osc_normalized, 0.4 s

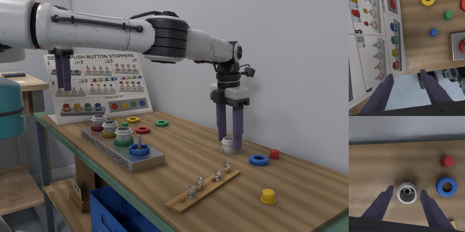R 627 -325 48, 7 -2 -100, -29 -96 0, 67. L 386 280 166, 0 0 -100, -10 -99 0, 67. Base. Camera -78 -865 344, 65 72 -25, 75 -67 0

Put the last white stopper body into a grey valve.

[-0.002, 0.002, -0.012, 0.000, 0.000, 0.000, 0.41, 0.000, 0.000, 0.000, 0.000, 0.000, 0.000, -0.04, 0.000, 0.000, 0.000]
